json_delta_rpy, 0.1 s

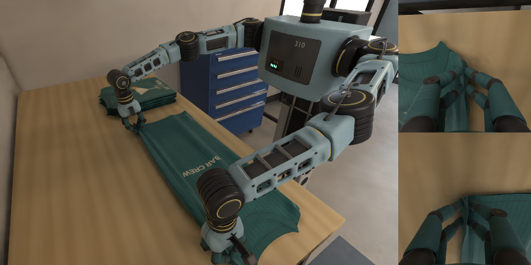R 600 -315 24, -12 0 -99, -99 0 12, 1, tips 18 -6 132, 19 11 131, -19 9 132, -19 -7 132. L 603 289 24, -12 0 -99, 99 0 -12, 0, tips 19 7 131, 19 -10 131, -19 -7 132, -19 9 132. Base. Camera 795 478 546, -44 -69 -58, -84 54 0

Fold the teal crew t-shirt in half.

{"right": {"position": {"x": 1.0, "y": -0.6, "z": -0.1}, "rotation": {"roll": 0.1, "pitch": -0.7, "yaw": 0.0}, "thumb": {"thumb_x": -0.1, "thumb_y": -10.6, "thumb_z": 7.6}, "index": {"index_x": 0.0, "index_y": 11.0, "index_z": 10.0}, "middle": {"middle_x": 0.0, "middle_y": 11.0, "middle_z": 10.0}, "ring": {"ring_x": 0.0, "ring_y": -12.0, "ring_z": 11.0}}, "left": {"position": {"x": 1.0, "y": -0.5, "z": 0.9}, "rotation": {"roll": 0.2, "pitch": -0.7, "yaw": 0.0}, "thumb": {"thumb_x": 0.0, "thumb_y": 9.0, "thumb_z": 6.0}, "index": {"index_x": 0.0, "index_y": -11.0, "index_z": 10.0}, "middle": {"middle_x": 0.0, "middle_y": -11.0, "middle_z": 10.0}, "ring": {"ring_x": 0.0, "ring_y": 11.0, "ring_z": 10.0}}}
